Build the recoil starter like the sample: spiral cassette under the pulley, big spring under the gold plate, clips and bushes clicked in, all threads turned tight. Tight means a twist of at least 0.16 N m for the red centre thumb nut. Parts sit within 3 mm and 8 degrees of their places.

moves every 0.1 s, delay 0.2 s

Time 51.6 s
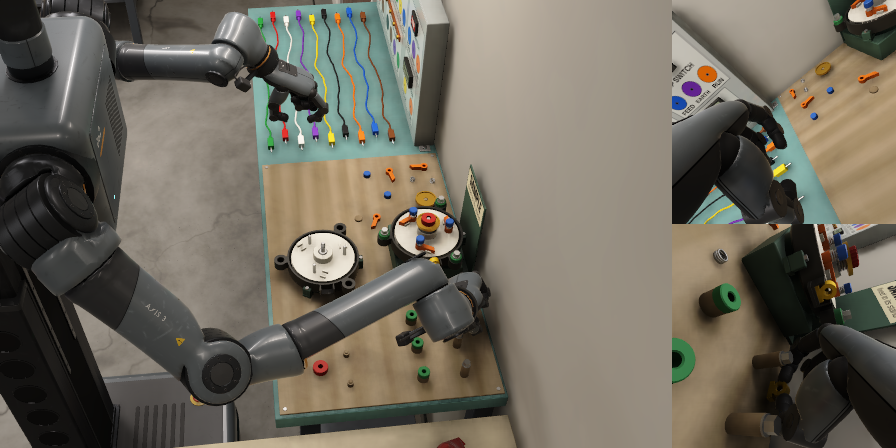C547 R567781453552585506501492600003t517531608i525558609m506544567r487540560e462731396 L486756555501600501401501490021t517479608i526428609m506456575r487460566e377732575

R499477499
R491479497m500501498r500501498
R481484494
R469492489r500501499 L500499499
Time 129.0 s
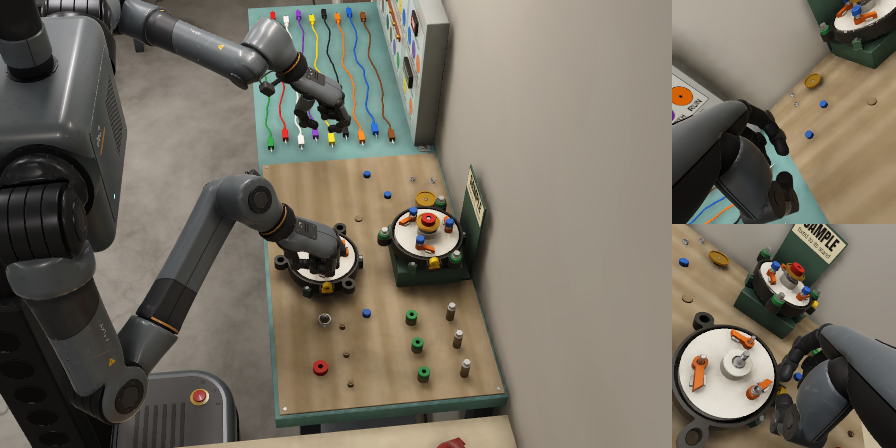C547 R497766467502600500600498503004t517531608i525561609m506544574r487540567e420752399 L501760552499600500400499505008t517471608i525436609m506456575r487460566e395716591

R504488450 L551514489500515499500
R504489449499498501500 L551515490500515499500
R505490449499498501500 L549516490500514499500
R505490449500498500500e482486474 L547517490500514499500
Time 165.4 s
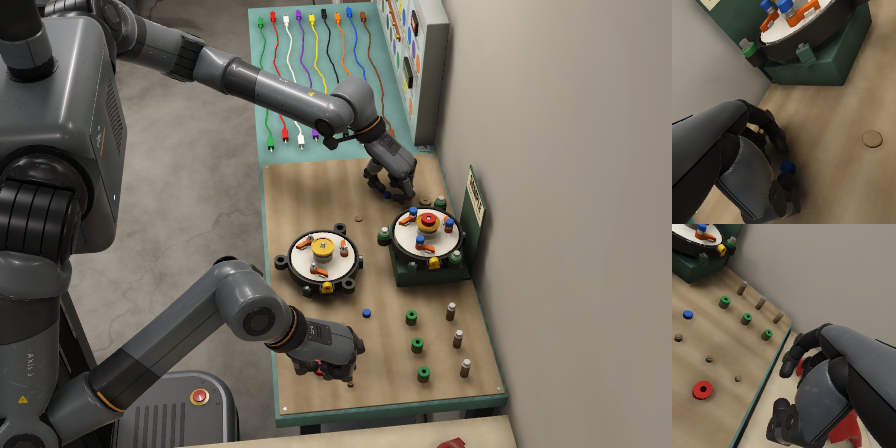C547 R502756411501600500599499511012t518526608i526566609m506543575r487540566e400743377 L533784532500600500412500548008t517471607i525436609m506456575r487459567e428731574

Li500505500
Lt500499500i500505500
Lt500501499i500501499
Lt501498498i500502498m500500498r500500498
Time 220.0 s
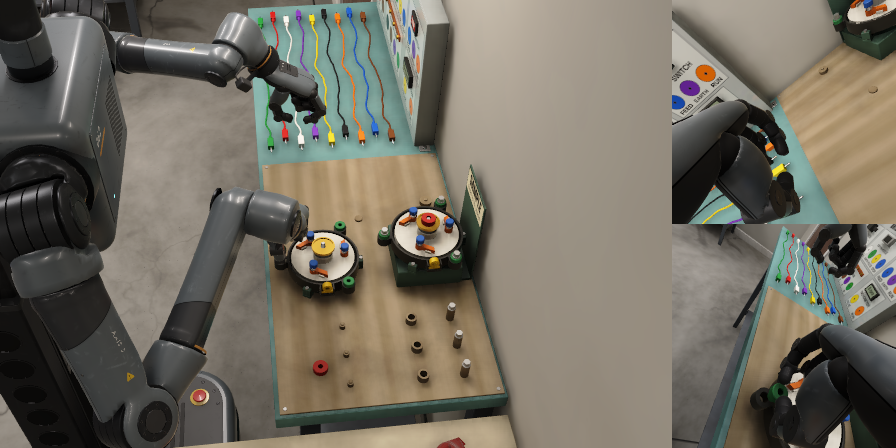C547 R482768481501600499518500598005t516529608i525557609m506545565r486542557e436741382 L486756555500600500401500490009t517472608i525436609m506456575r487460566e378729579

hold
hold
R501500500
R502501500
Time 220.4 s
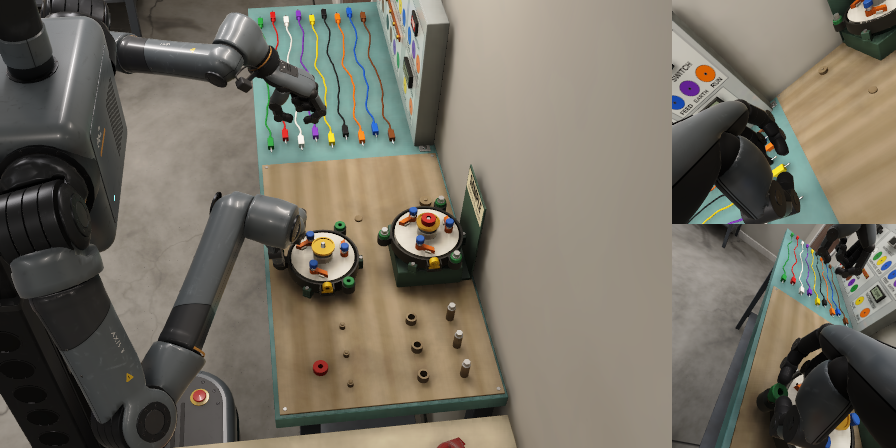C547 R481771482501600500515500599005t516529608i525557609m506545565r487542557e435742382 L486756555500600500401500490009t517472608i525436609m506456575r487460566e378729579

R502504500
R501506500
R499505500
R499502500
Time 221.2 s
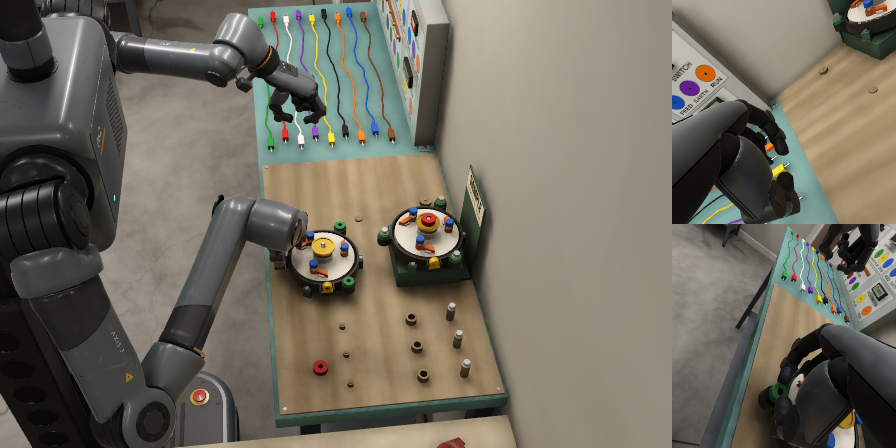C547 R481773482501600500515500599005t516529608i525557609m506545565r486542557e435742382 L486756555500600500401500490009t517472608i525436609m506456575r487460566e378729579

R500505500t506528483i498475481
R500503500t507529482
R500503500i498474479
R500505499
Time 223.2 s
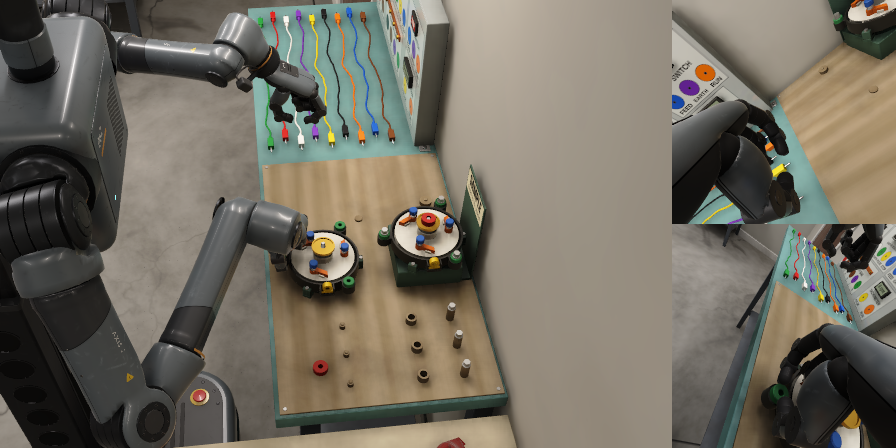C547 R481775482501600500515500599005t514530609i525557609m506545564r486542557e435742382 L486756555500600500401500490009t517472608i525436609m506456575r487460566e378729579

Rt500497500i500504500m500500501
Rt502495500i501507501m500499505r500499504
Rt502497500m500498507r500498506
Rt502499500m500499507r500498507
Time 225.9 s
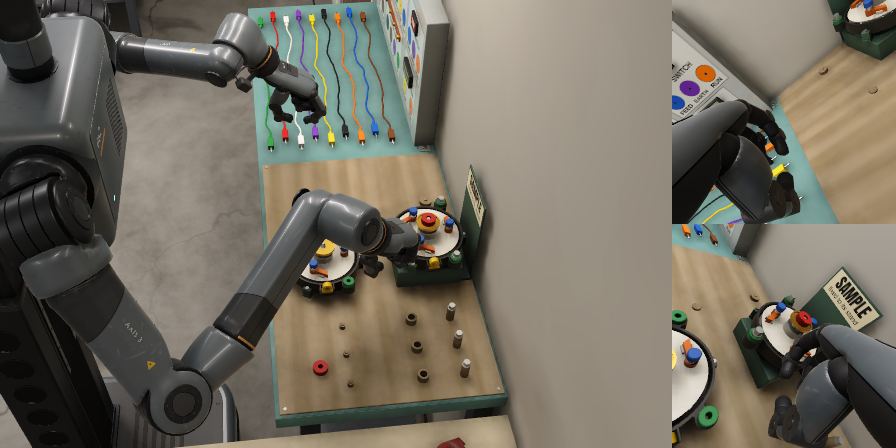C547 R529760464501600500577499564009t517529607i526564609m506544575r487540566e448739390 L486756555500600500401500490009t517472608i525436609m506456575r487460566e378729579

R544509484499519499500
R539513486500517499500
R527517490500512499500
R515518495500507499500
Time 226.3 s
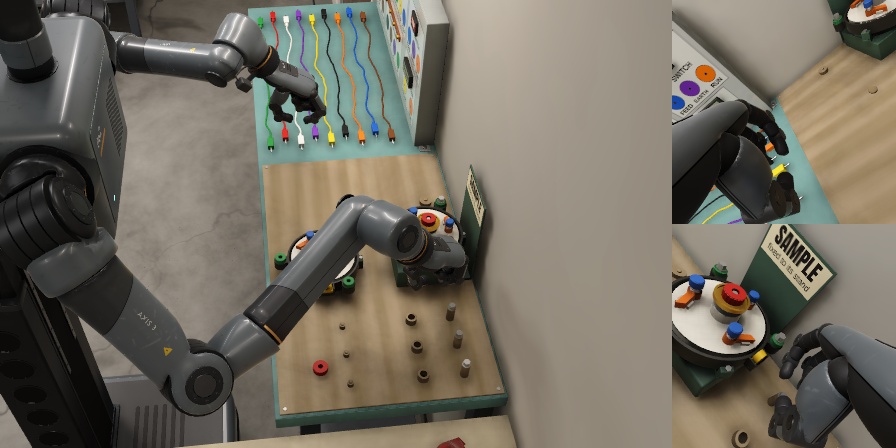C547 R549762457501600500592500539009t517529607i526564609m506544575r487540566e455737396 L486756555500600501401500490009t517472608i525436609m506456575r487460566e378729579

R505512498
hold
hold
hold
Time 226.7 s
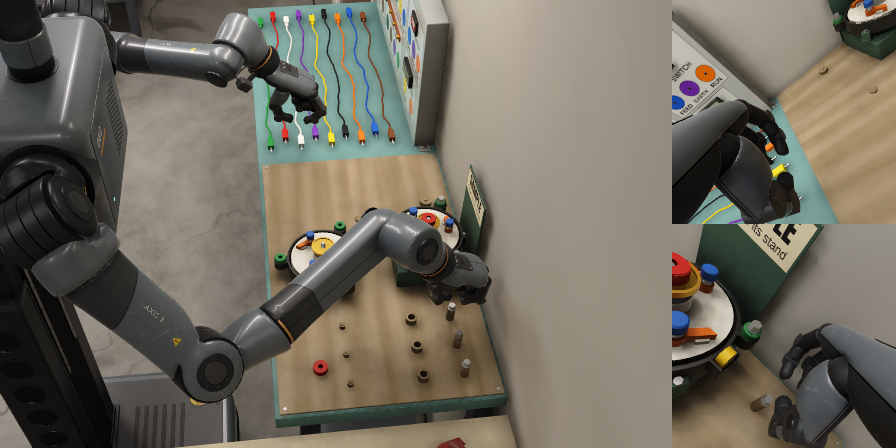C547 R557769454501600500596499528009t517529607i526564609m506544575r487540566e457737400 L486756555500600500401500490009t517472608i525436609m506456575r487460566e378729579

R501510499
R502518498
R501519499
R500514499
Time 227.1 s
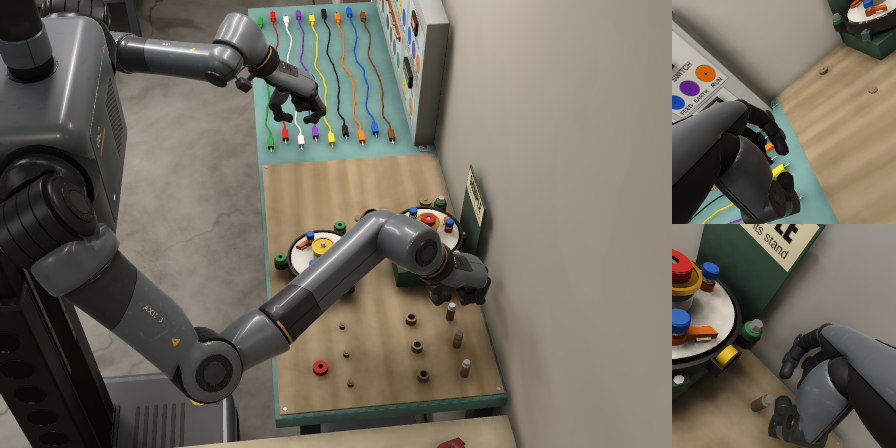C547 R557770454501600500596499528009t517529607i526564609m506544575r487540566e457737400 L486756555500600500401500490009t517472608i525436609m506456575r487460566e378729579

R500508500
hold
hold
Rt500502500i500497500
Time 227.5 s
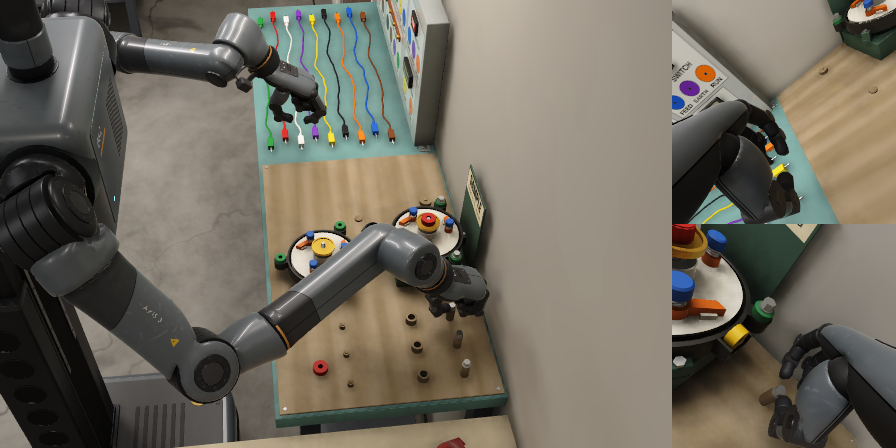C547 R557777454501600500596499528009t517529607i526564609m506544575r487540566e456738401 L486756555500600500401500490009t517472608i525436609m506456575r487460566e378729579

Rt500505500i499495500
hold
Rt500503500i499495500
Rt500499500i499495500
Rt500496500i499495500
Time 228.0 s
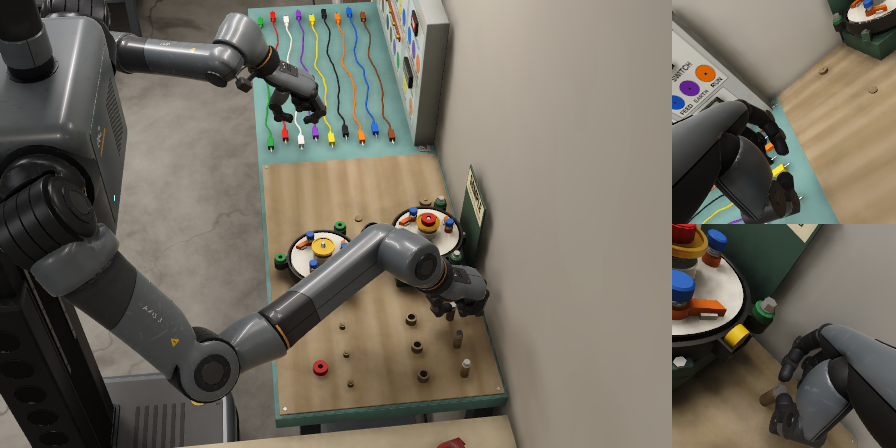C547 R557777454501600500596499528003t517532607i525560609m506544575r487540566e456738401 L486756555500600500401500490009t517472608i525436609m506456575r487460566e378729579

Ri499495500
Rt500498500i499495500
Rt501506498i500496497m500500499r500500499
Rt502513496i500492494m500500497r500500497
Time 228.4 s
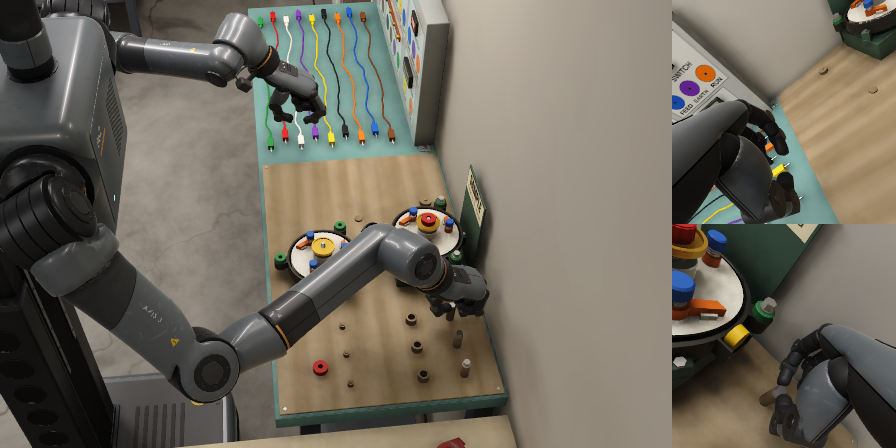C547 R557777454501600500596499528002t517530607i525554609m506544575r487540566e456738401 L486756555500600500401500490009t517472608i525436609m506456575r487460566e378729579

Rt502515494i499491492
Rt501508497i499494495m500500497r500500497
Rt501507497i500493496m500500497r500500497
Rt501507498m500500497r500500497
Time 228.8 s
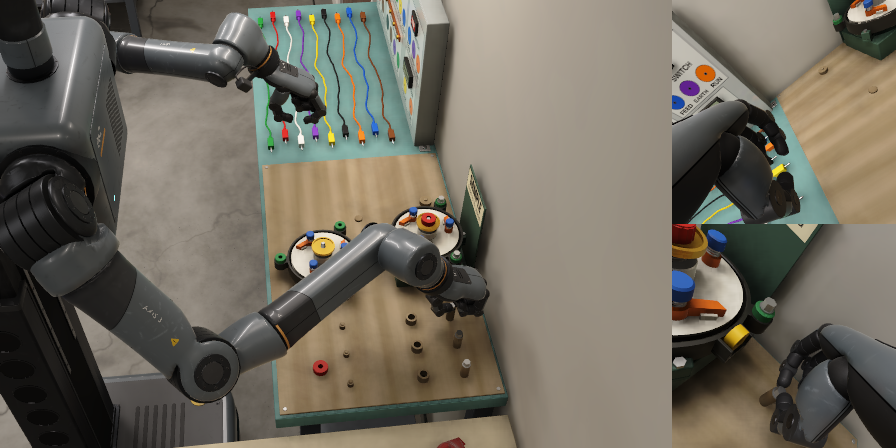C547 R557777454501600500596499528000t517532607i524553609m506544572r487540564e456738401 L486756555500600500401500490009t517472608i525436609m506456575r487460566e378729579

Rm500500497r500500497
R500499500m500500497r500500497
R500494500
R500487500m500500497r500501498
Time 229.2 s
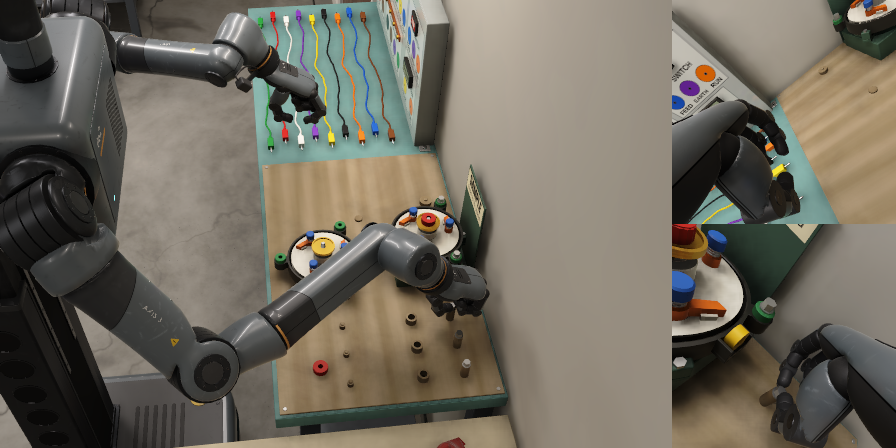C547 R557776454501600500596499528000t517533607i524553609m506544569r487540561e456738401 L486756555500600500401500490009t517472608i525436609m506456575r487460566e378729579

R500479500
R498473501
R492467507499500501500m500501498r500501499
R484465515
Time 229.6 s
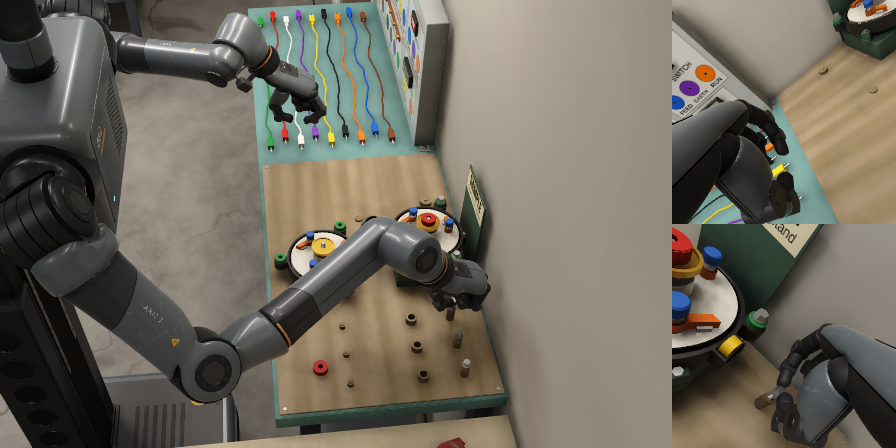C547 R557771454502600500596498528000t517533608i524553609m506544565r487541558e457737400 L486756555500600500401500490009t517472608i525436609m506456575r487460566e378729579

R476468524500500500500r500501499
R469474530t502509496i499491494r500501499
R464481534t502511495i499490493
R463486535t503512494i499488492
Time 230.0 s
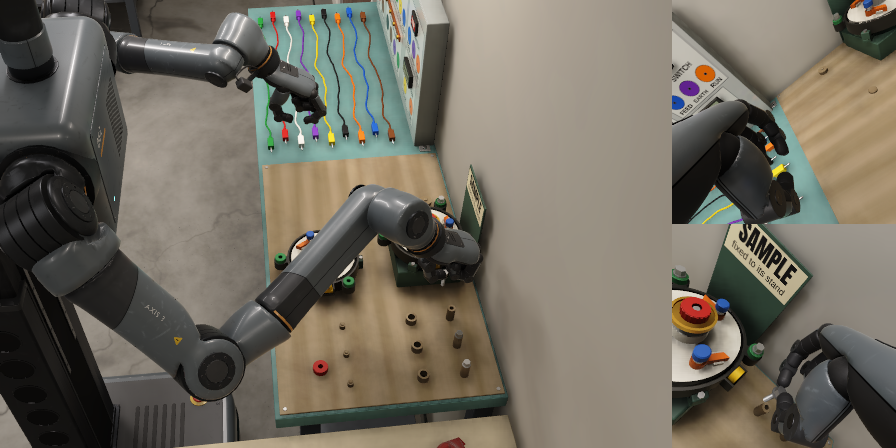C547 R551757460501600500596499528000t517533608i524553609m506545563r487542557e458737401 L486756555500600500401500490009t517472608i525436609m506456575r487460566e378729579

R463491536t503514493i499487491
R463494536t503515492i499486490
R462498536
R462501536e494505515
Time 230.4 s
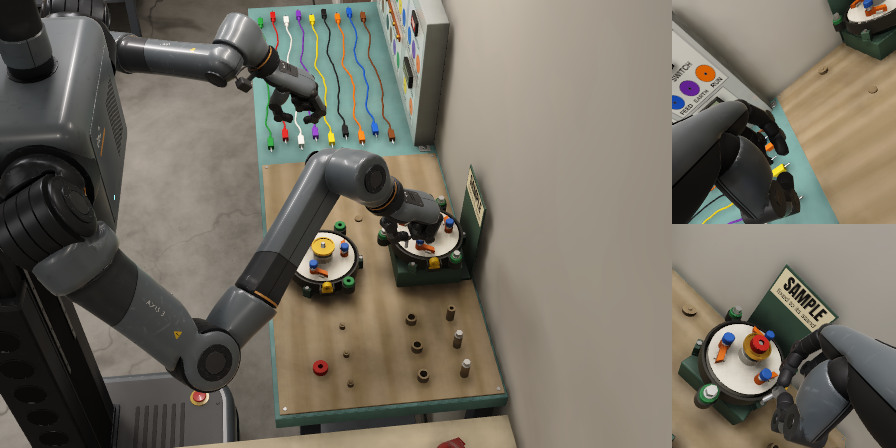C547 R535751475502600500596499528000t517533608i524553609m506545563r486543556e455740407 L486756555500600500401500490009t517472608i525436609m506456575r487460566e378729579

R463507536e499502509
R465514534e501500506
R470522528e495503506
R476528522e495503503
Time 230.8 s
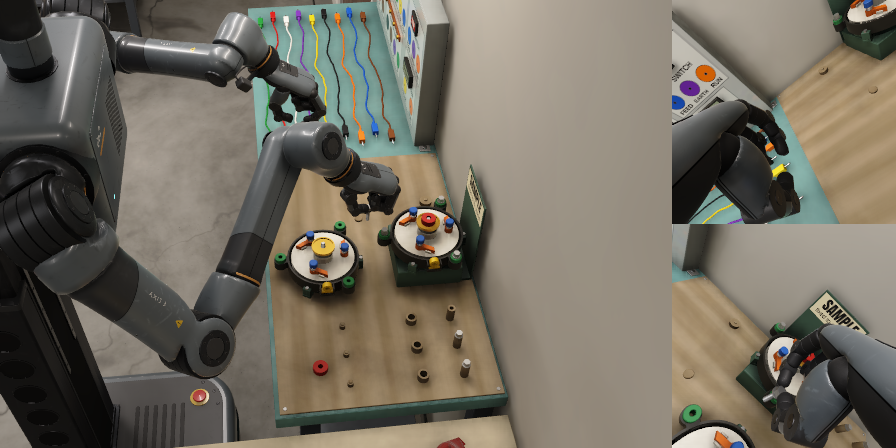C547 R519752490501600500596499528000t516533607i525553609m506545563r486543556e453742413 L486756555500600500401500490009t517472608i525436609m506456575r487460566e378729579

R485527514e496502498
R494522505t503513493i499487491
R499512501t503512494i499488492
Rt502508496i499492495
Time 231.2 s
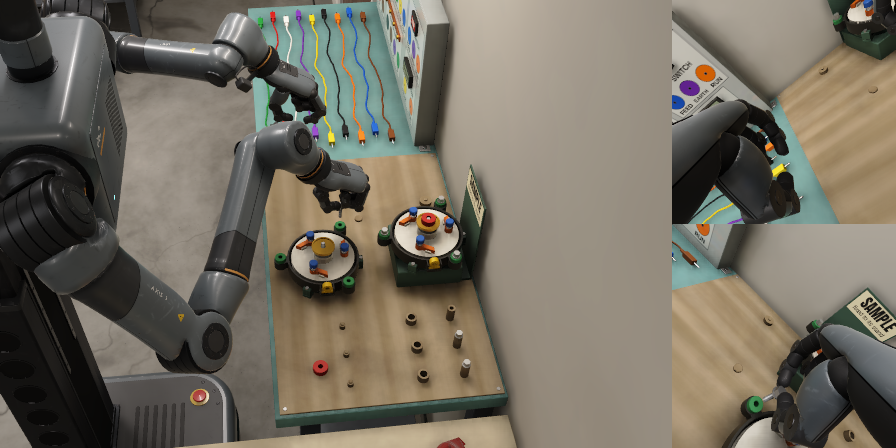C547 R509762500501600499596499528000t516533607i524553609m506545563r486543556e451743414 L486756555500600500401500490009t517472608i525436609m506456575r487460566e378728579

R500500500t502506497i499493496
hold
hold
R502500499498500500500t502507497
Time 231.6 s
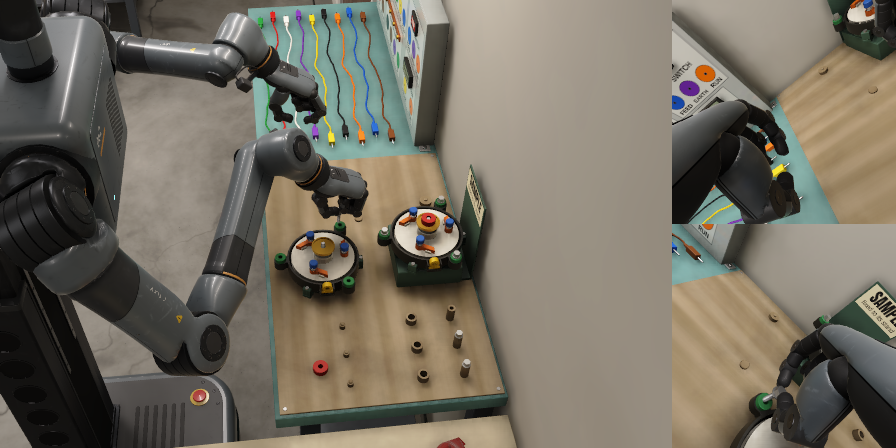C547 R508766500501600500596499528000t517533607i524553609m506545563r486543556e450743413 L486756555500600500401500490009t517472608i525436609m506456575r487460566e378728579

R503503498497500500500
R502509499497500499500
R500515500
R500517500500500500500
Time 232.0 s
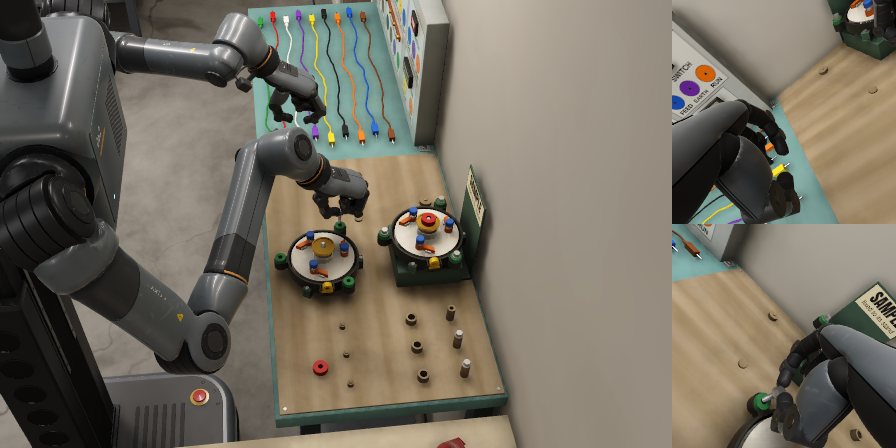C547 R509766500501600497596500528000t517533607i524553609m506545563r486543556e451743414 L486756555500600500401500490009t517472608i525436609m506456575r487460566e378728579

R500517499
R500511499
hold
Rt502508497
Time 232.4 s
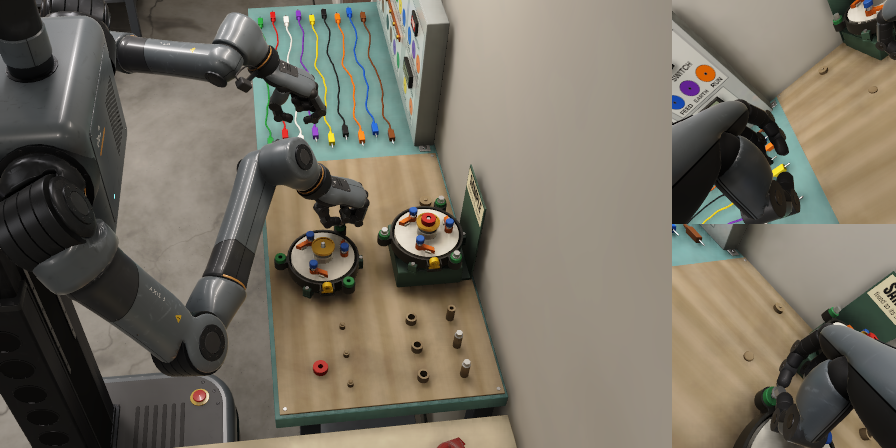C547 R509773500501600496596500528000t517533607i524553609m506545563r486543556e450744413 L486756555500600500401500490009t517472608i525436609m506456575r487460566e378728579

R500501500t502509496i499491494
Rt502508497i500493496
Rt501503499i500497499
Rt500499500i500501500
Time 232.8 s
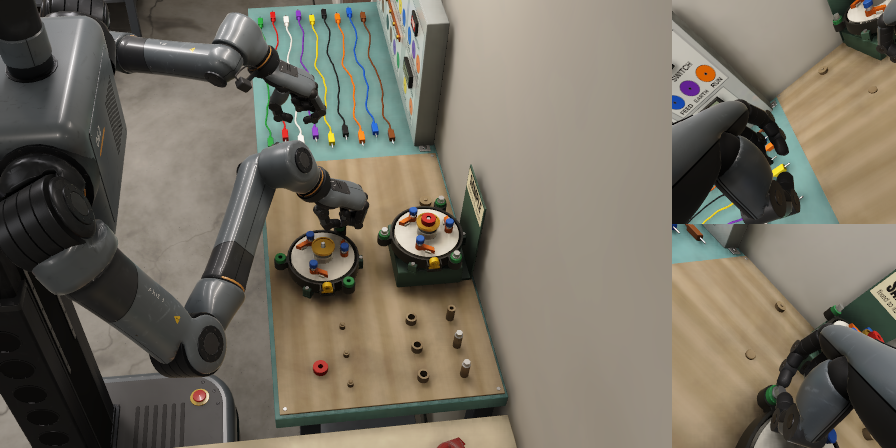C547 R509773500502600496596499528000t517533607i524553609m506545563r486543556e449744413 L486756555500600500401500490009t517472608i525436609m506456575r487460566e378728579

Rt500498500i500502500
Rt500498500i500503500
Rt500497500i500503500
Rt500496500i500504500
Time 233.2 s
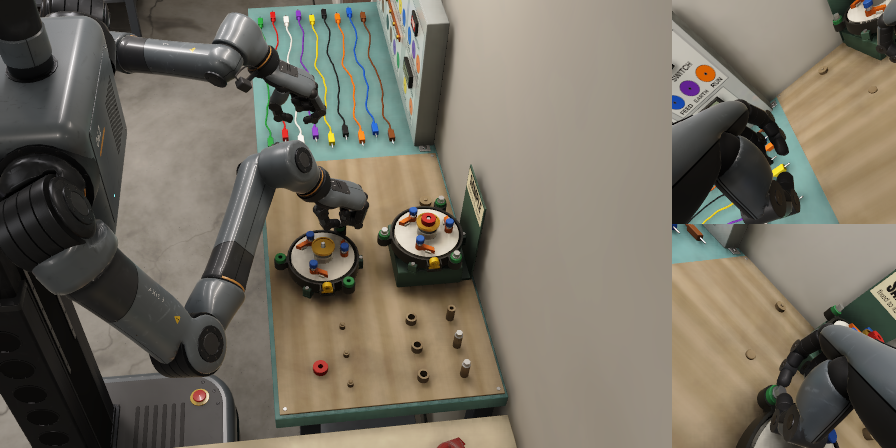C547 R509774500502600496596499528001t517532607i525554609m506545563r486543556e449744413 L486756555500600500401500490009t517472608i525436609m506456575r487460566e378728579

hold
Rt500499500i500505500m500499505r500498504
Rt500503500m500498507r500497506
R500499500i500502500m500498507r500498508
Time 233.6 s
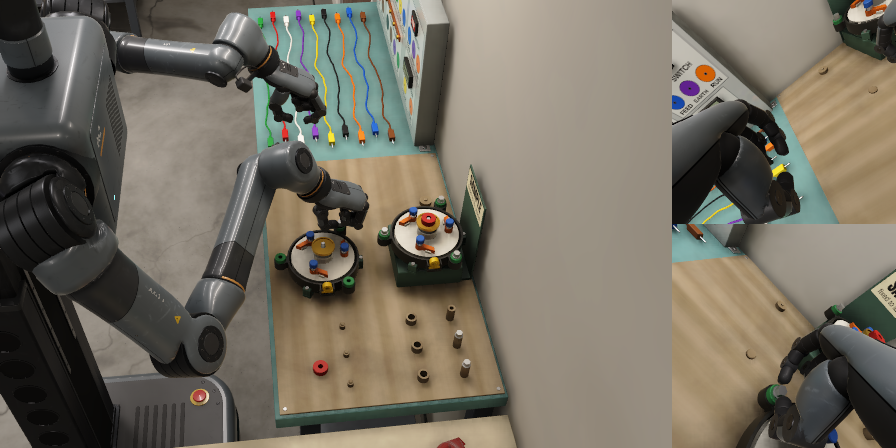C547 R509774500501600496596500528007t517528607i525558609m506545563r486543556e449744413 L486756555500600500401500490009t517472608i525436609m506456575r487460566e378728579

R500493500m500500506
R501485498t500499500i500502500m500501504r500500504
R507476491m500501503
R515470481r500500502
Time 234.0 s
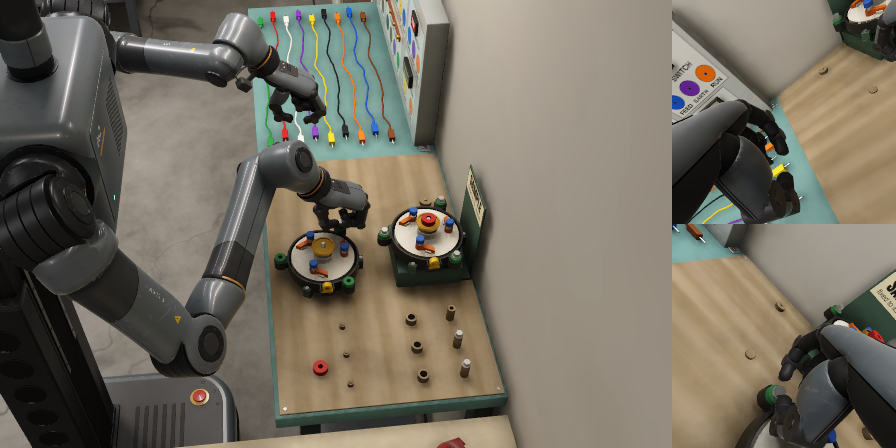C547 R509773500502600496596500528005t517530607i525562609m506543571r487540564e450744413 L486756555500600500401500490009t517472608i525436609m506456575r487460566e378728579

R525472470t501499500m500500501e511492482
R532478461501500500500e510491476
R535485457e507491474
R535489456
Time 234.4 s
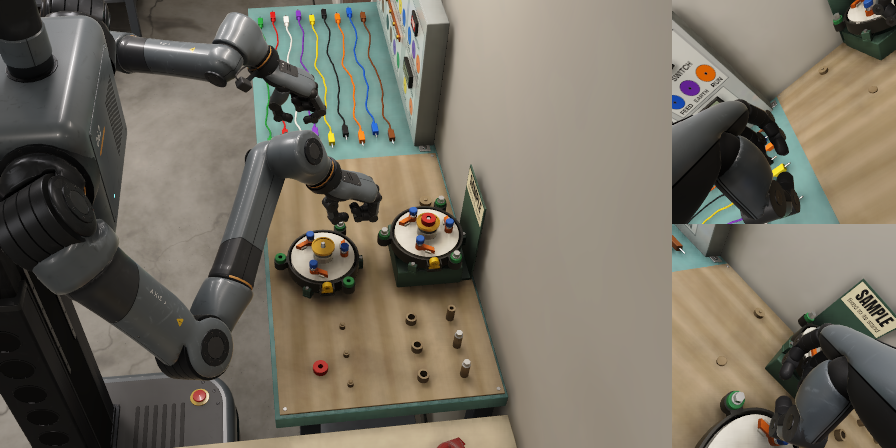C547 R515762492502600497596499528008t517529607i525564609m506544574r487540567e453742409 L486756555500600500401500490009t517472608i525436609m506456575r487460566e378728579

R535493456
R536497456501500500500
R536500456
R536502455
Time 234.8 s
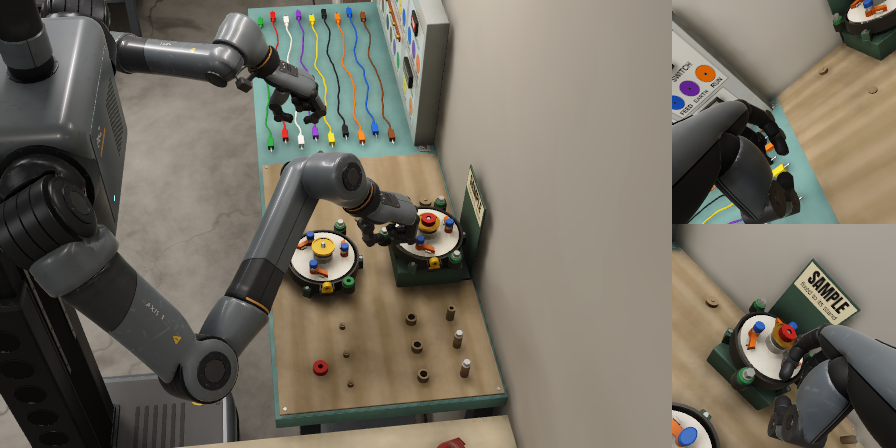C547 R530756474501600497596499528008t518529607i525564609m506544575r487540567e455738399 L486756555500600500401500490009t517472608i525436609m506456575r487460566e378729579

R536506456501501500500
R535510457
R532516461
R528522466
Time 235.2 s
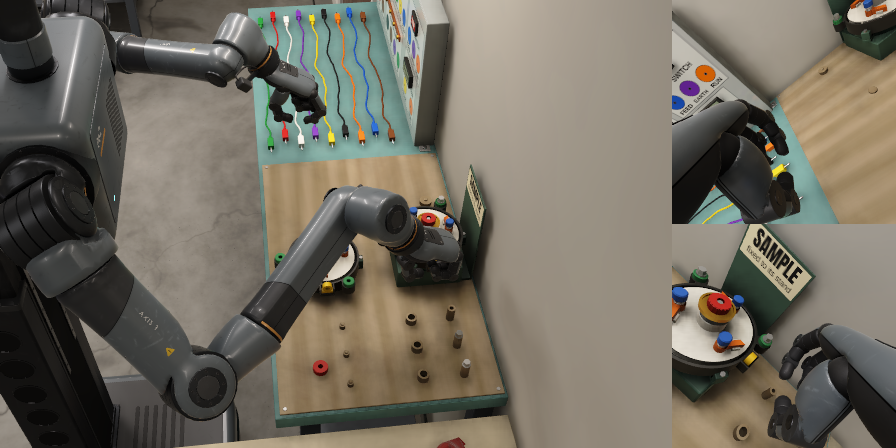C547 R546757455501600499596499528008t518529607i525564609m506544575r487540567e456734391 L486756555500600500401500490009t517472608i525436609m506456575r487460566e378729579

R518524477
R508521489
R502513497
hold
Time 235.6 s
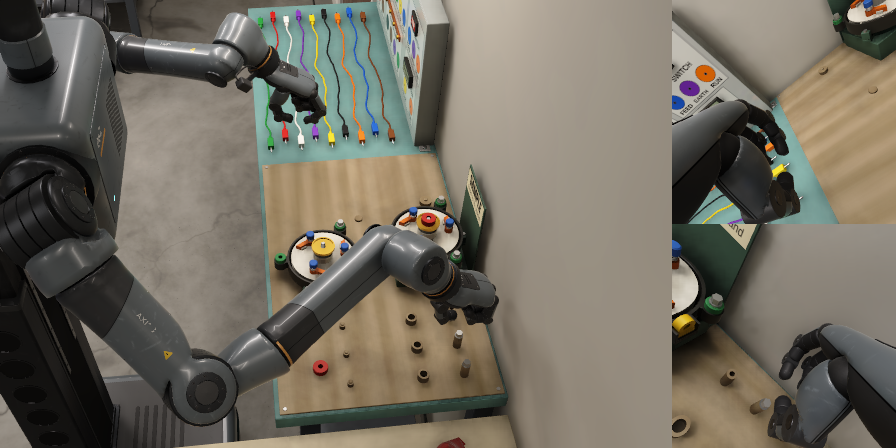C547 R558765440501600499596500527008t518529607i525564609m506544575r487540567e457732388 L486756555500600500401500490009t517472608i525436609m506456575r487460566e378729579

hold
hold
R500510500501499500500
R501518500
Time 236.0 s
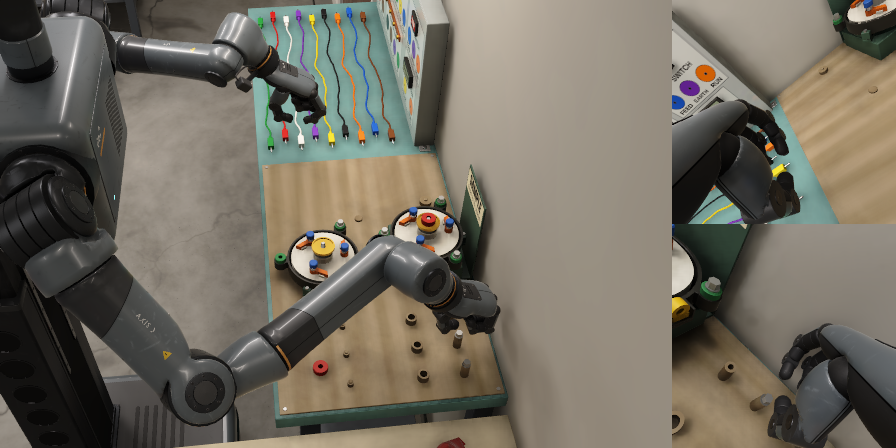C547 R558769439501600499596499527008t518529607i525564609m506544575r487540567e457732388 L486756555500600500401500490009t517472608i525436609m506456575r487460566e378729579

R500519499
R500514500
R500509500
hold
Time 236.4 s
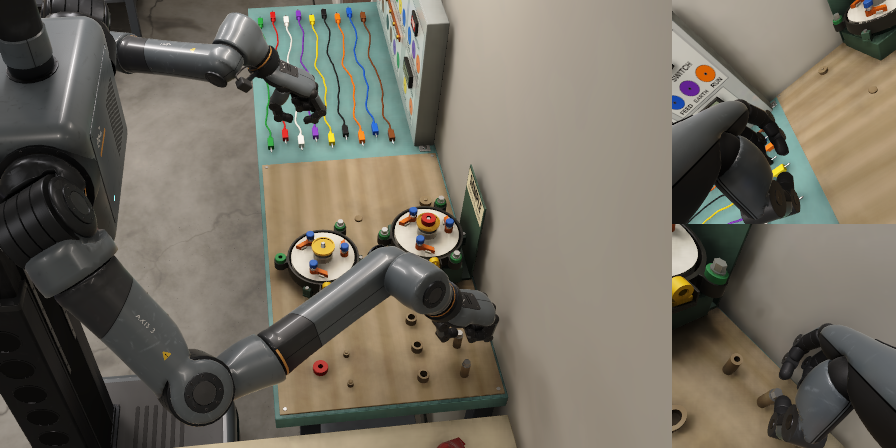C547 R559775439501600500596499528008t518529607i525564609m506544575r487540567e456734389 L486756555500600500401500490009t517472608i525436609m506456575r487460566e378729579

hold
Rt500502500i500497499
Rt500505500i500495499
Ri500495500
Ri500495500
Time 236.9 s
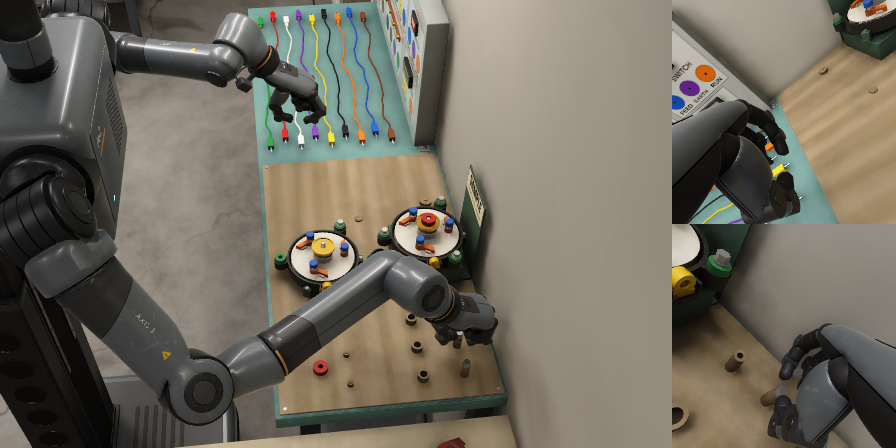C547 R559777439501600500596499528007t518529607i525562609m506544575r487540567e455734390 L486756555500600500401500490009t517472608i525436609m506456575r487460566e378729579

Rt500497500i500496500
Ri500495500
R500500500i500495500
Ri500495500
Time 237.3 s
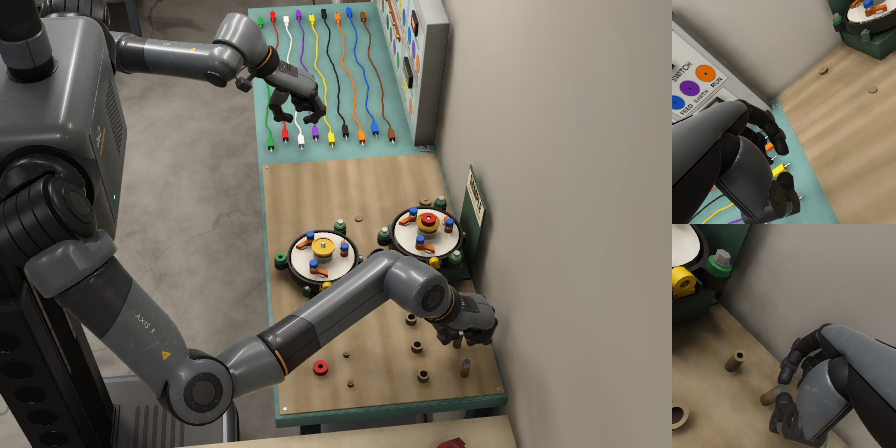C547 R559777439501600500596499528002t518531607i525556609m506544575r487540567e455734390 L486756555500600500401500490009t517472608i525436609m506456575r487460566e378729579

Rt500504499i500498498
Rt501510497i500494495m500500498r500500497
Rt502515494i499489492m500500497
Rt501510496i499491494r500500497
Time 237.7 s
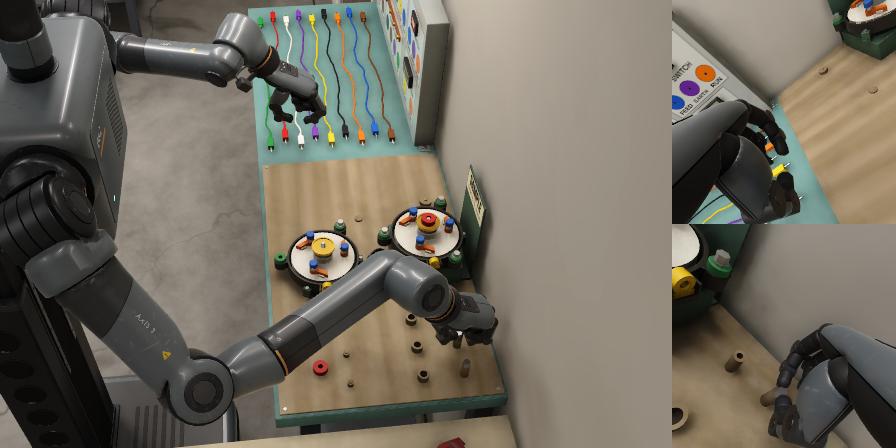C547 R559777439501600500596499528001t517530607i524553609m506544574r487540567e455734390 L486756555500600500401500490009t517472608i525436609m506456575r487460566e378729579

Rt501505498i500495497m500500497r500500497
Rm500500497r500500497
Rm500500497r500500497
Rm500500497r500500497
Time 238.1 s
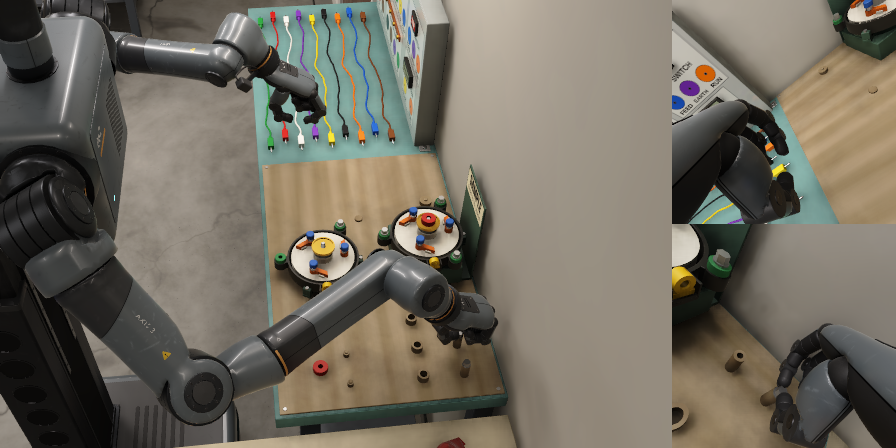C547 R559777439501600500596499528000t517532607i524553609m506544571r487540563e455734390 L486756555500600500401500490009t517472608i525436609m506456575r487460566e378729579

hold
R500499500m500500497r500501497
R500493500
R500485500m500500497e503494495
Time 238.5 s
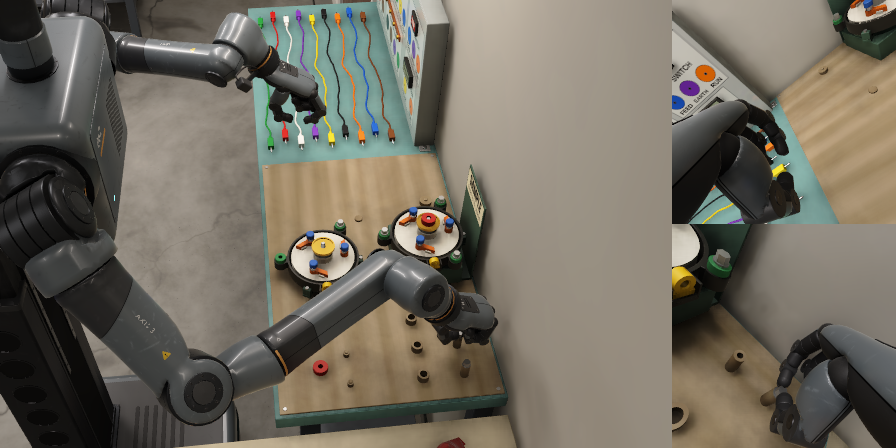C547 R559777439501600500596499528000t517532607i524553609m506544567r487540559e455734390 L486756555500600500401500490009t517472608i525436609m506456575r487460566e378729579

R500478500t501507498i500493496m500501498r500501499
R498475501
R490479506
R480485512
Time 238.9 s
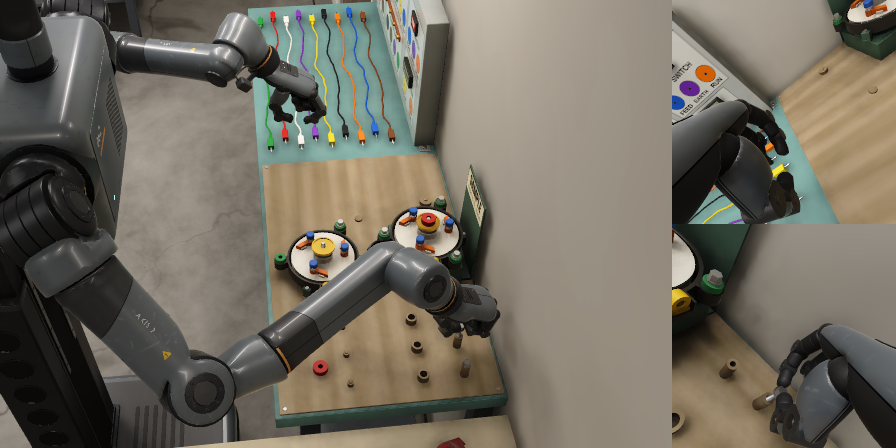C547 R559770439501600500596499528000t517532607i524553609m506544564r487542557e456732388 L486756555500600500401500490009t517472608i525436609m506456575r487460566e378728579

R468489519
R458491524t501507497i499492495m500500499r500501500
R454494527t501509496i499490494
R452496528t501510495i499489493
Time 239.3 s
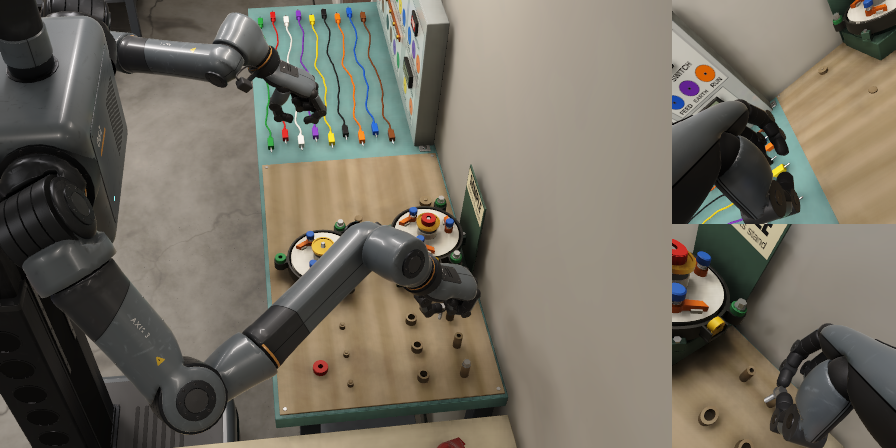C547 R548763446501600500596499528000t517532607i524553609m506545564r487542557e453734386 L486756555500600500401500490009t517472608i525436609m506456575r487460566e378728579

R452497528t502512495i499488492
R452499529t502514494i499486491
R455502527t503515493i499485490
R460504524e488509505
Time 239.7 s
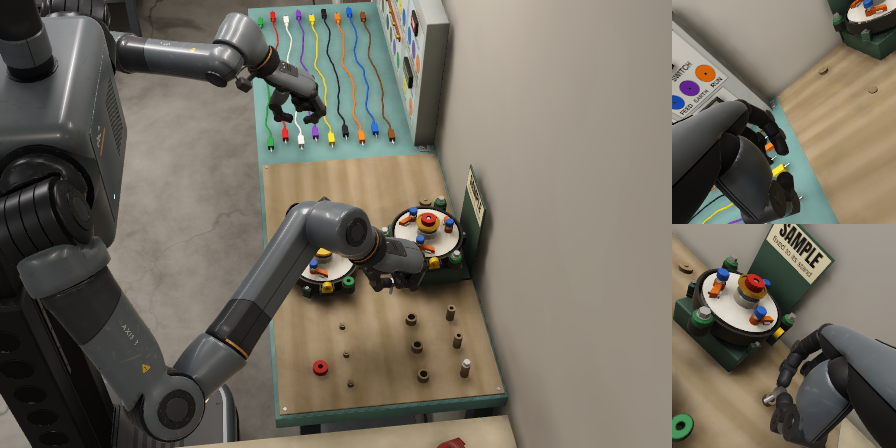C547 R528762457502600500596498528000t517532607i524553609m506545563r486543557e445739386 L486756555500600500401500490009t517472608i525436609m506456575r487460566e378728579

R471507517e491506503
R483509510
R493507504t502513494i499487491r500500499
Rt501509496i499491494
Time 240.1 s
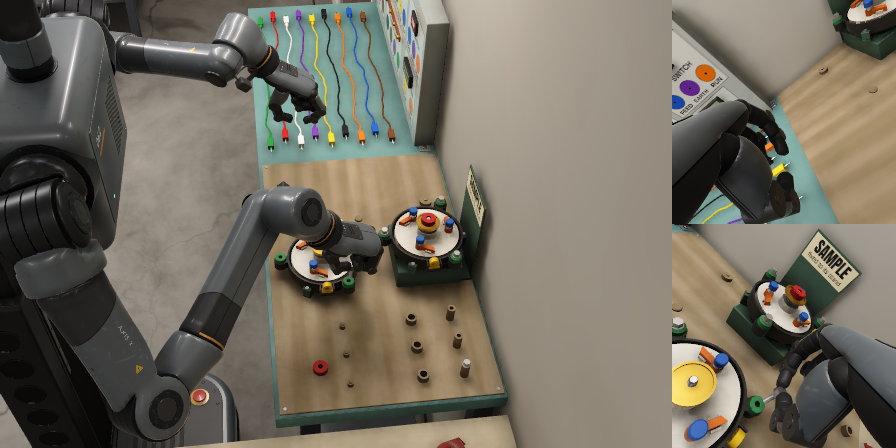C547 R512764466501600500596499528000t518532608i524553610m506545563r486543557e439743388 L486756555500600500401500490009t517472608i525436609m506456575r487460566e378729579

R500501500t501507497i500493495
hold
hold
R501500499
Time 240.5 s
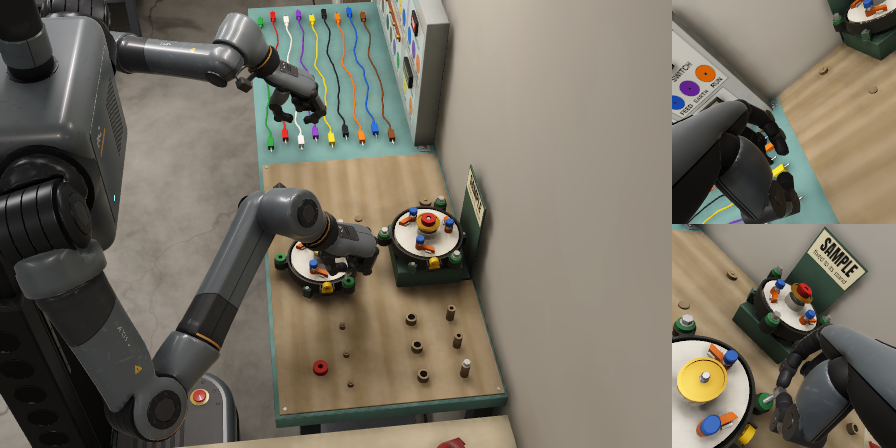C547 R512766467501600500596499528000t518532608i524553610m506545563r486543556e438744389 L486756555500600500401500490009t517472608i525436609m506456575r487460566e378729579

R502500499
R503500499
R503500499
hold
hold
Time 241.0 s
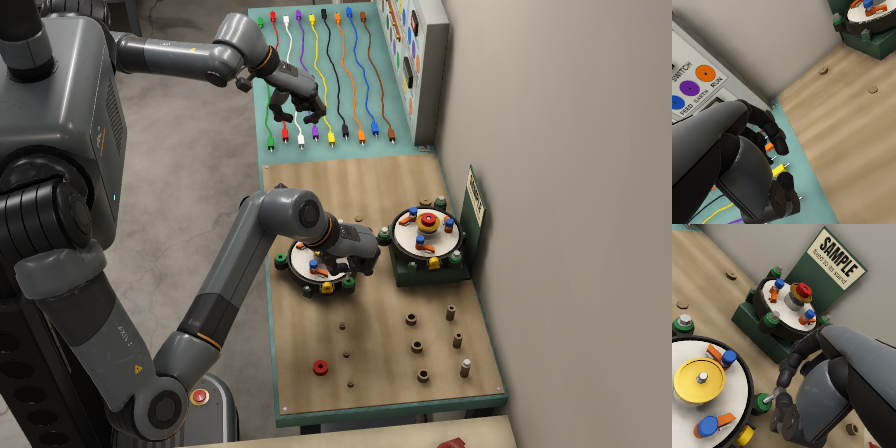C547 R512766467501600500596499528000t518532608i524553609m506545563r486543556e438744389 L486756555500600500401500490009t517472608i525436609m506456575r487460566e378729579

hold
R500500499
R500502499
R500508500
R500515500
R500518500
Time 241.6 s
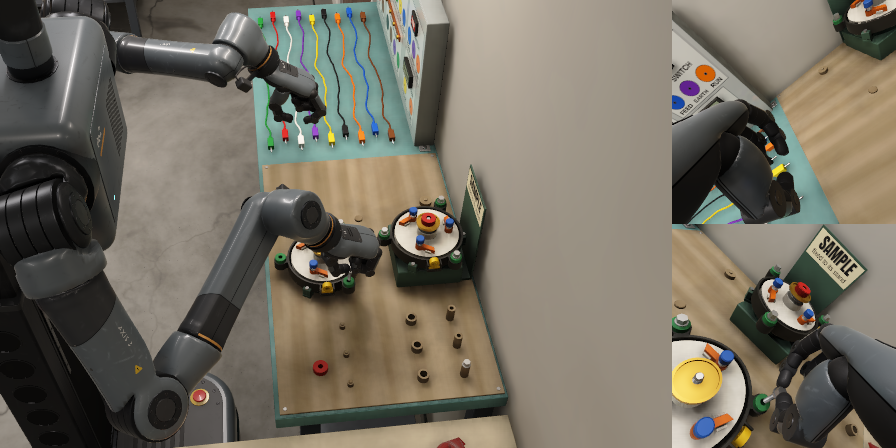C547 R513766466501600500596499528000t518532608i524553609m506545563r486543556e438744389 L486756555500600500401500490009t517472608i525436609m506456575r487460566e378729579

R500517500
R500510500
hold
Rt501508497i500492495
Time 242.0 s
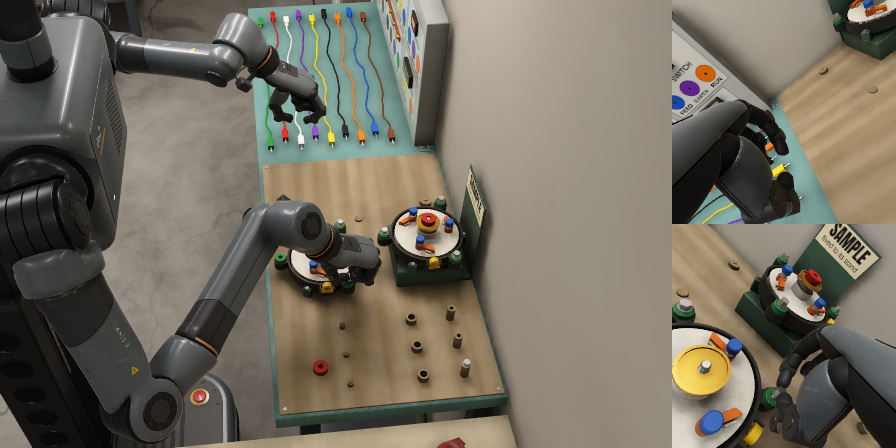C547 R513772466501600500596499528000t518532608i524553609m506545563r486543556e436745388 L486756555500600500401500490009t517472608i525436609m506456575r487460566e378729579

Rt501507497i500493496
R501501499t501506498i500494497
Rt500502499i500498499
Rt500499500i500501500
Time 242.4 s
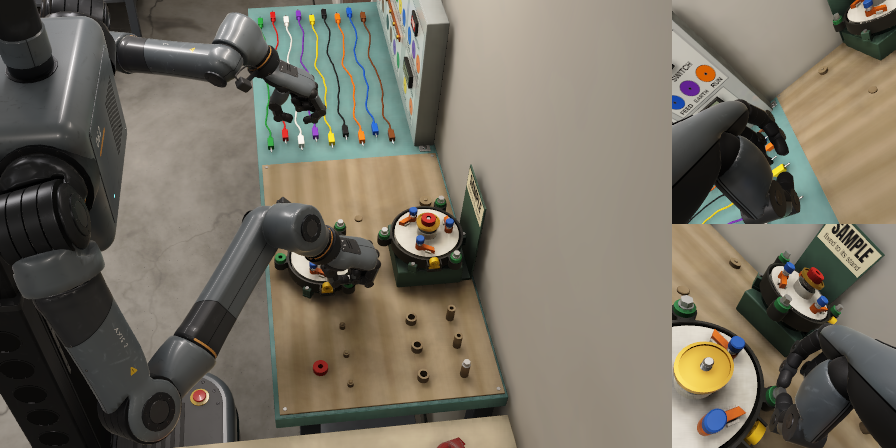C547 R513773466501600500596499528000t517532608i524553609m506545563r486543556e436745388 L486756555500600500401500490009t517472608i525436609m506456575r487460566e378729579

Ri500502500
Rt500498500i500503500
Rt500498500i500503500
Rt500495500i500504500
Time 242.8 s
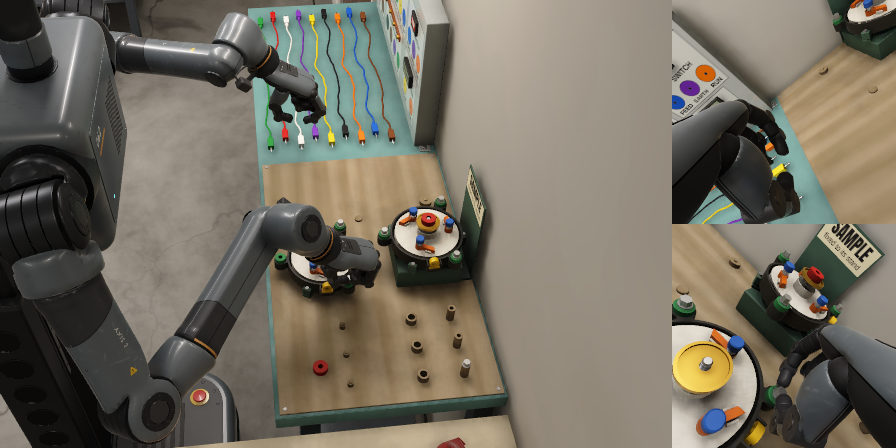C547 R513773466501600500596499528002t517530608i525554609m506545563r486543556e436745388 L486756555500600500401500490009t517472608i525436609m506456575r487460566e378729579

hold
Rt500499500i500505500m500499503r500499503
Rt500503500m500499507r500499505
R500499500t500505500m500498507r500500506
